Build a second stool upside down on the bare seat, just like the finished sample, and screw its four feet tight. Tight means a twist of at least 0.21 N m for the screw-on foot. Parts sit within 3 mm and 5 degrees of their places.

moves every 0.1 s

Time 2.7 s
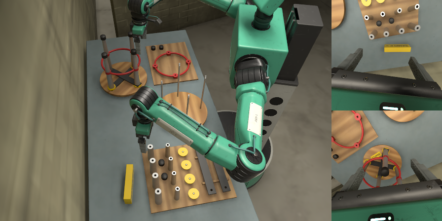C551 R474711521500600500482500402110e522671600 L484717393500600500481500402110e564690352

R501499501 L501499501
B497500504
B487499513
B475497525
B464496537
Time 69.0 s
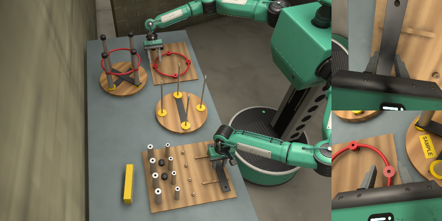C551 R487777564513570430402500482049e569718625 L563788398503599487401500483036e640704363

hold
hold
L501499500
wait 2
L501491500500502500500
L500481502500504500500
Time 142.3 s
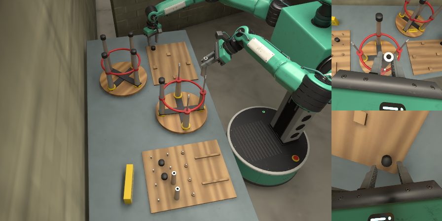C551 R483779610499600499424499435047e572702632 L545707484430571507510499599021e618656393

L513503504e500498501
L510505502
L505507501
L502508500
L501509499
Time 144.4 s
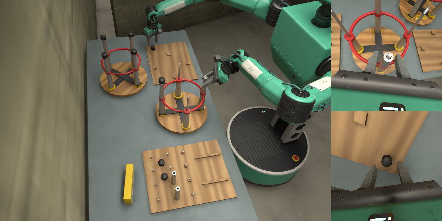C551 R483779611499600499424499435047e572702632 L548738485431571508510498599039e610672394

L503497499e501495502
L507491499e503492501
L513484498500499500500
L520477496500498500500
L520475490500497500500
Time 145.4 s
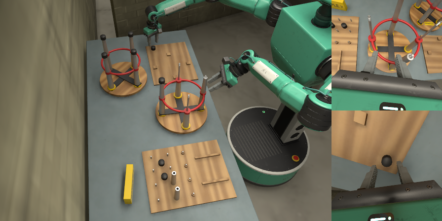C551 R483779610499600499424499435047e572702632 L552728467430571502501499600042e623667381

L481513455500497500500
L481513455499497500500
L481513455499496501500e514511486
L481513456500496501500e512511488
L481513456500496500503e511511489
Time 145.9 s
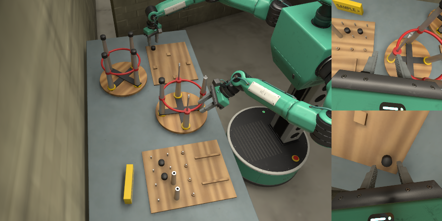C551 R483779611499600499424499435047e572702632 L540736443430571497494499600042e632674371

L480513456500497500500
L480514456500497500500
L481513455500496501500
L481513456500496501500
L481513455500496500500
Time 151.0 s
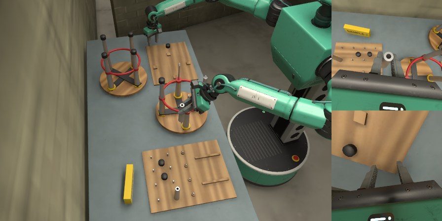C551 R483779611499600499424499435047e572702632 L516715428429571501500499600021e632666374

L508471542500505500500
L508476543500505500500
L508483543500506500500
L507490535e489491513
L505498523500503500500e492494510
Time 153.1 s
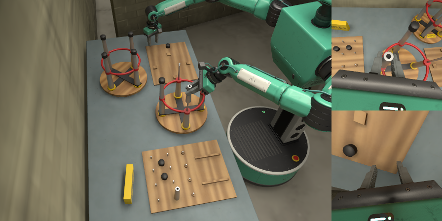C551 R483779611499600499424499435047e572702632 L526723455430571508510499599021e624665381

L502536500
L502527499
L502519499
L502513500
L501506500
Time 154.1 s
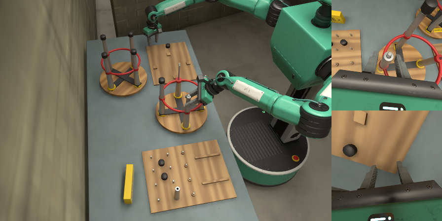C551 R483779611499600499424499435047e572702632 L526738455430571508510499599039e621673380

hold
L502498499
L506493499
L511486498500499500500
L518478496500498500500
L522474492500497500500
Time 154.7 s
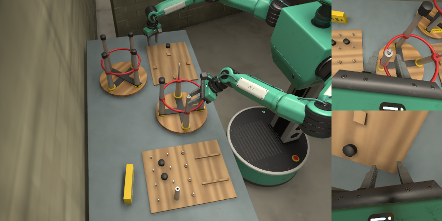C551 R483779611499600499424499435047e572702632 L530732454429571507509499600039e625670378

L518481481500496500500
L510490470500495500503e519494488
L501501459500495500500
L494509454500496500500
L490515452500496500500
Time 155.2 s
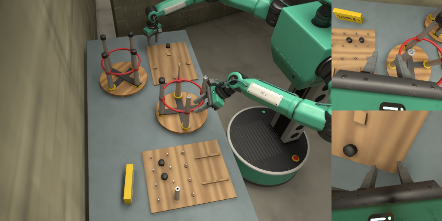C551 R483779611499600499424499435047e572702632 L533729437429570501501499600042e636669370

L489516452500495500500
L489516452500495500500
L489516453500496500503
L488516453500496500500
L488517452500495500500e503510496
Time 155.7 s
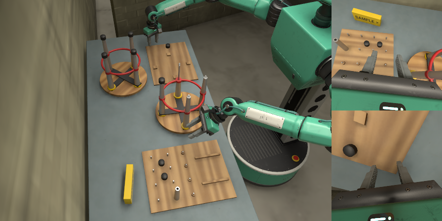C551 R483779611499600499424499435047e572702632 L525739411430571495492499600045e641677365

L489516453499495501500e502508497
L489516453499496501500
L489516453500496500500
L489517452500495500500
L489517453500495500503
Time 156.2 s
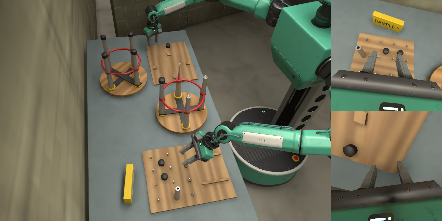C551 R483779611499600499424499435047e572702632 L518748385430571489484499599045e642682363

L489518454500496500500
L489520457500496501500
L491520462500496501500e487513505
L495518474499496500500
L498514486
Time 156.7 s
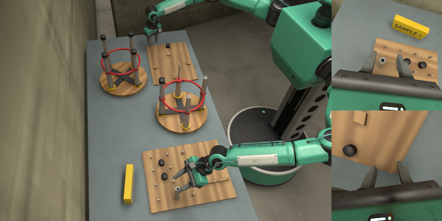C551 R483779610499600499424499435047e572702632 L511760364431571484476499597048e637688365

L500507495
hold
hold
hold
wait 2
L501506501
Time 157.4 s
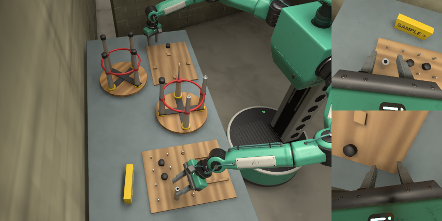C551 R483779611499600499424499435047e572702632 L511762363431571483476499597048e637690365

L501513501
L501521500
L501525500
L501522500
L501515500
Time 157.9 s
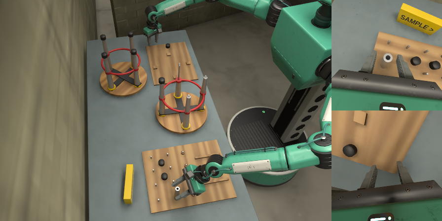C551 R483779610499600499424499435047e572702632 L511773363431571483476499597048e635696366

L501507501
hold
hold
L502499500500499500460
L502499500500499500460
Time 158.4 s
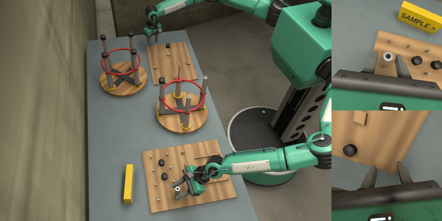C551 R483779611499600499424499435047e572702632 L511775363431571483475499597031e634697366

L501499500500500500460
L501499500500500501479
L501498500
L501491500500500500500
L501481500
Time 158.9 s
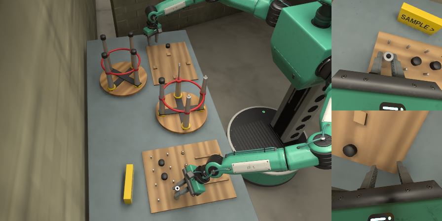C551 R483779610499600499424499435047e572702632 L511772363431571483475499597021e634696366

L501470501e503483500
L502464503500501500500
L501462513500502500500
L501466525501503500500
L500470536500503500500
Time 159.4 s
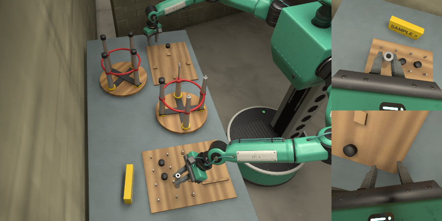C551 R483779611499600499424499435047e572702632 L511754370431571485478499598021e637687365

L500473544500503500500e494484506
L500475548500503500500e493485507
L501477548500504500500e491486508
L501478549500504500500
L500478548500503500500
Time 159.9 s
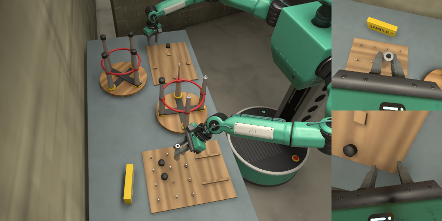C551 R483779611499600499424499435047e572702632 L511742397430571489485500599021e635678368

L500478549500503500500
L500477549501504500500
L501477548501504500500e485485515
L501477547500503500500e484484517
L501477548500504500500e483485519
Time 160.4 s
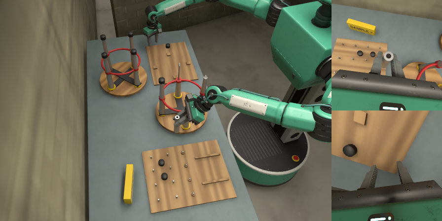C551 R483779611499600499424499435047e572702632 L512730424430571494491499600021e628670375

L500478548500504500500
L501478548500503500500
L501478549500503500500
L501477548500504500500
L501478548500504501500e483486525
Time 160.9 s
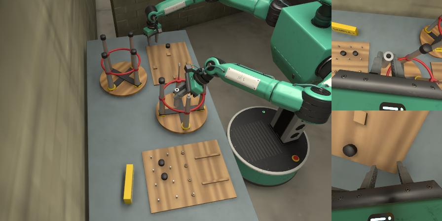C551 R483779611499600499424499435047e572702632 L512718450430571499498500600021e619663387

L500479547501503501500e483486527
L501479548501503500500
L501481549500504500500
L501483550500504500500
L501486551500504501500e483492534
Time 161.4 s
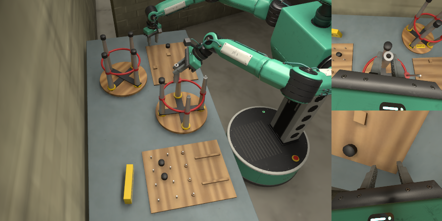C551 R483779611499600499424499435047e572702632 L512708478430571504504499600021e611656402

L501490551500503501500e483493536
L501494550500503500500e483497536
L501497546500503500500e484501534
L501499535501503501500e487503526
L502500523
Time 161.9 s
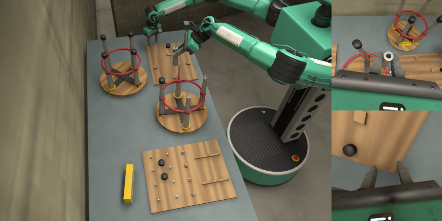C551 R483779611499600499424499435047e572702632 L513707502430571507510499600021e604654420

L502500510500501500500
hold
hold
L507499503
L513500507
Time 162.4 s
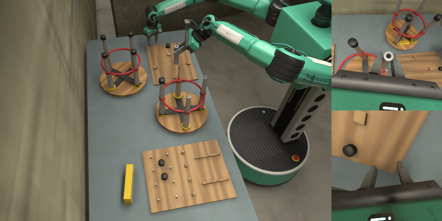C551 R483779611499600499424499435047e572702632 L514707504430571508510499599021e603653422

L514502508
L512503506
L507505503
L503507500
L502509500
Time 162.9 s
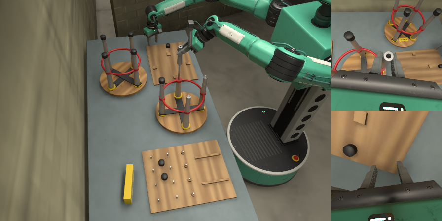C551 R483779611499600499424499435047e572702632 L518711507430571507510500599021e603653423

L502511500501500501500
L502519499
L501527499e493512503
L501536499
L502540500
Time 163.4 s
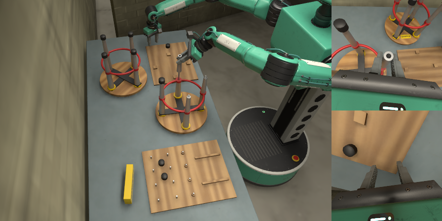C551 R483779611499600499424499435047e572702632 L518726507429570508510499599021e600659423

L502535499
L502527499500500500500
L502519499
L502512500
L501506499
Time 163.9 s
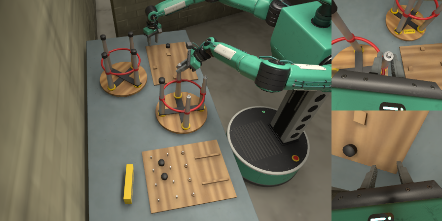C551 R483779611499600499424499435047e572702632 L518738507430571508510499599021e597667423

L501501499
hold
hold
L502499499500500500518
hold
hold
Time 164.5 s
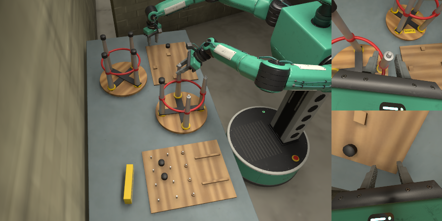C551 R483779611499600499424499435047e572702632 L518738507430571508510499599039e596667423

hold
L501494500
L501486500
L501474499e505485502
L501462499500499500500
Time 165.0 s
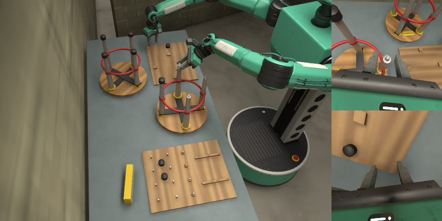C551 R483779611499600499424499435047e572702632 L518730507430571508510499600039e598664423

L501455497
L500456491500499499500
L498463479
L495474466500498498500
L492485455500497498503e511498476
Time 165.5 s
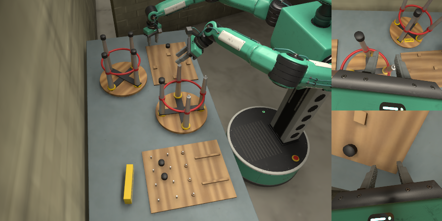C551 R483779611499600499424499435047e572702632 L516711496431572505507499600041e604655417

L491494450500497498500e511502474
L492502449500497498500e510507473
L492509450500497498500e508513474
L492515451500497499500e507515476
L493521453500497498500e506516479
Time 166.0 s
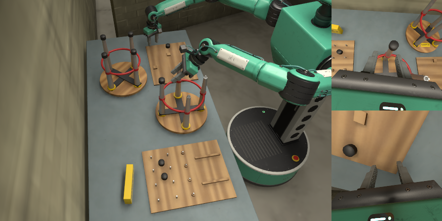C551 R483779611499600499424499435047e572702632 L510716469433575502501499600042e610658402

L493526455500497498500e504517482
L493529458500497498500
L494532460500497498503
L495534461500497499500
L494534461500497499500
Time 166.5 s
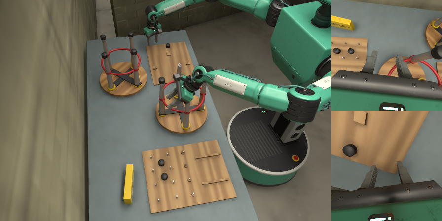C551 R483779611499600499424499435047e572702632 L505734446436577498496499600045e612669392

L494534462500497498500
L495534462500497498500e499522492
L495534462500497498500e499520494
L494534462500497499500e499521495
L495535462500497499500
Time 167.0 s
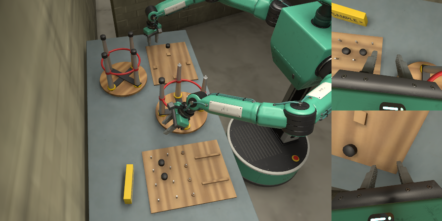C551 R483779611499600499424499435047e572702632 L500753426439579495490499600045e613680387

L495534462500497498503
L495535462500497498500
L495535465500498499500
L496535468500497499500
L497531475500497499500e494522505
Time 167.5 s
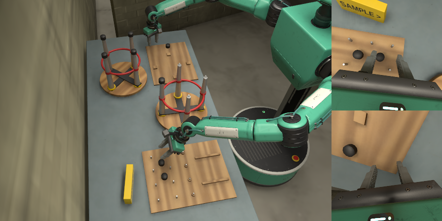C551 R483779611499600499424499435047e572702632 L496773407443582492485499599048e612694385

L498523485e495515506
L500513493500499500500
L502505498
hold
hold
hold
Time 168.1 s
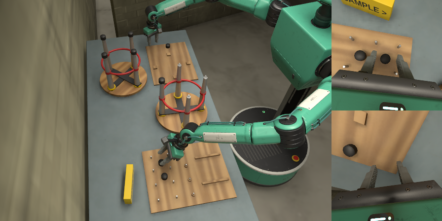C551 R483779611499600499424499435047e572702632 L496778404443582491484499599048e611697386

R505499500500497500500 L501504500
R509498501500493500500 L501510500
R513497503500489500500 L502517500
R517498503500485500500 L502520500
R520499503500483500500 L502518500
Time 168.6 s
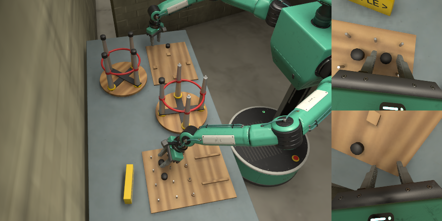C551 R488779612499600499435499424047e576701637 L496786404443582491483499599048e610702387

R520499504500482500500 L501512500500500500460
R520498504500482500500 L501505500500500500460
R521498504500482500500 L502501500500500500463
R521498504500482500500
R520498504500482499500
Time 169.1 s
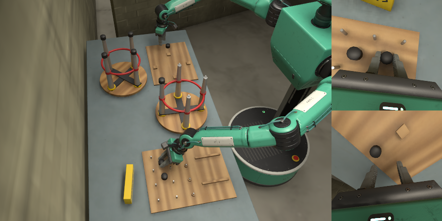C551 R499779614499600499465499406047e584701645 L496789405443582491484499599029e610704388

R520499504500483499500
R518499503500484500500
R514499502500487500500
R510498501500492500500e503497503
R506499501500496500500
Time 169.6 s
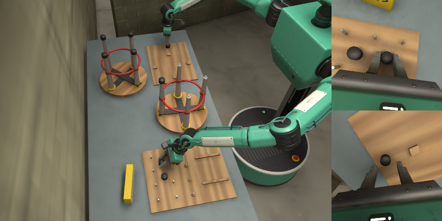C551 R507779616499600499491499400047e591700650 L496789405443582491484499599029e610704388

hold
hold
R501498499
R501498499 L501498499
L501492500
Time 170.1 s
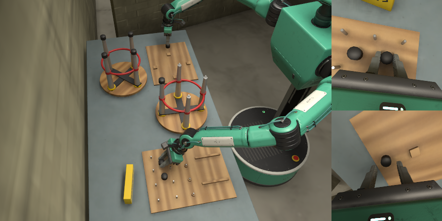C551 R507779616499600499492499400047e591700651 L496789404443582491484499599029e610704388

L501482501501501500500
L505470507501502500500e502481495
L509462513500502500500
L512457519500503500500
L514457523500503500500
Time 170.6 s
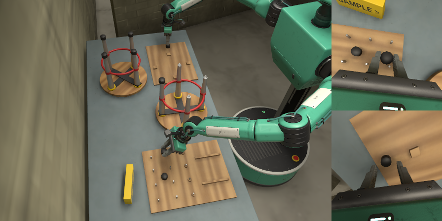C551 R507779616499600499492499400047e591700651 L500770411443582494488499599029e613693384

L515457524500503500500
L516459525500503499500e506475498
L516459526500503499500e507474499
L516458526500503500500e506475500
L516458526500503500500e506477501
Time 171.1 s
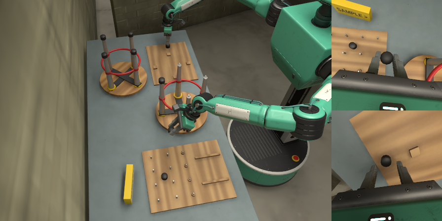C551 R507779616499600499492499400047e591700651 L508747425443582497493500600029e618678382

L516459526501503500500e505479502
L516459526501503500500e505479503
L516459526500503500500e504478505
L518462529500503500500
L519465532500503500500
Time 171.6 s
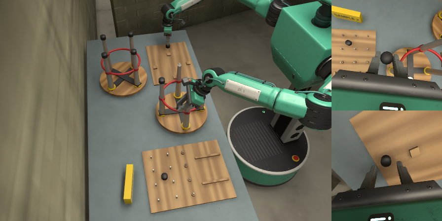C551 R507779616499600499492499400047e591700651 L518726440442582500499499600029e622665383

L521471535500503499500
L523477538500503499500
L525484541500504500500e497484512
L526490542501504500500e496485514
L526497543501503500500
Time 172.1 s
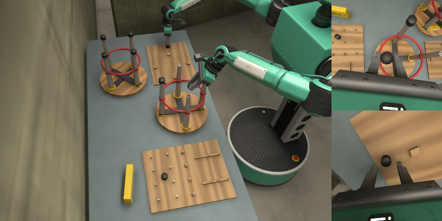C551 R507779616499600499492499400047e591700651 L531717462443582504505499600029e622656388

L526503543500503500500
L525507541500503500500
L523508537500503500500
L518506528
L512504518e493497511
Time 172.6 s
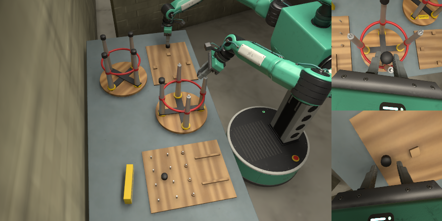C551 R507779616499600499492499400047e591700651 L542721481443582506509500600029e617653397

L506501508501501500500e496498506
L503500502
hold
hold
R501503500 L507500501
